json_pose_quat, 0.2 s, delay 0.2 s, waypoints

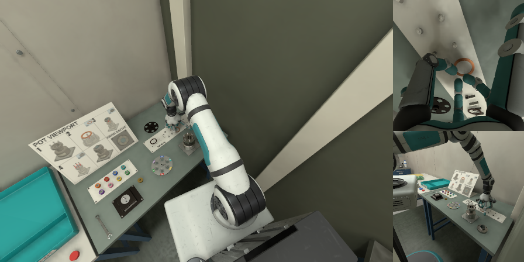R 689 23 25, 2 -5 -100, -54 84 -5, 18, tips 0 -17 132, 113 -37 129, 10 13 133, -10 13 133, -113 -37 129. Camera 12 157 885, 55 -24 -80, -40 -92 0
{"arm": {"position": [0.689, 0.023, 0.025], "rotation": [0.005, -0.283, 0.959, -0.026], "gripper": 0.018, "thumb": [0.000, -0.017, 0.132], "index": [0.113, -0.037, 0.129], "middle": [0.010, 0.013, 0.133], "ring": [-0.010, 0.013, 0.133], "little": [-0.113, -0.037, 0.129]}}

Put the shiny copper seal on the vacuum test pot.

{"arm": {"position": [0.687, 0.011, 0.018], "rotation": [0.004, -0.278, 0.960, -0.025], "gripper": 0.017, "index": [0.113, -0.036, 0.129], "little": [-0.113, -0.036, 0.129]}}
